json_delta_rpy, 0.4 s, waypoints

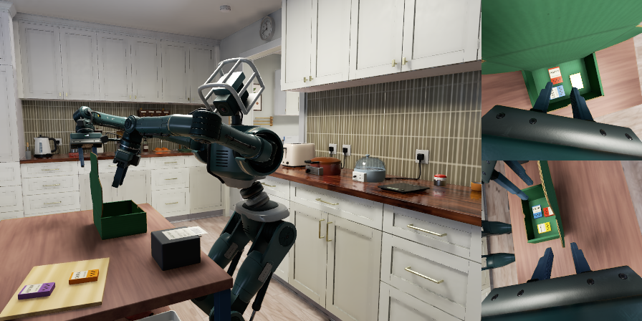R 589 -158 218, -1 48 -88, 100 0 -1, 35. L 519 32 166, 29 -18 -94, -45 -89 3, 35. Base. Camera 717 1204 364, -50 -86 -11, -86 51 0

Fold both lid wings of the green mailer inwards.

{"right": {"position": {"x": 0.0, "y": -0.4, "z": 0.1}}, "left": {"position": {"x": 18.8, "y": 79.8, "z": 47.0}, "rotation": {"roll": -1.7, "pitch": -0.9, "yaw": -31.4}}, "base": {"forward": -0.1, "left": 0.2, "turn_left": 0.0}}
